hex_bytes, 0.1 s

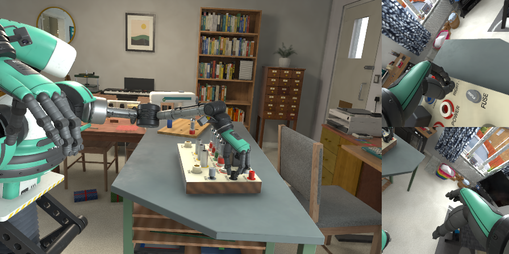R -236 147 443, 1 100 0, 99 -1 -15, 96, tips 15 -12 123, 21 106 124, 4 106 125, -13 107 122, -28 104 102. L 162 361 868, -2 100 -1, -80 -1 60, 6, tips 24 -36 123, 24 -59 125, 5 -54 123, -10 -43 56, -22 -42 51. Base. Camera 433, 1 24 97, 100 -5 0

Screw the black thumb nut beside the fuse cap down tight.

800800800800800800000800800800800800800800800800800800800800800800800800800800800800FFF800800800800800800800800800800800800800800800800800800
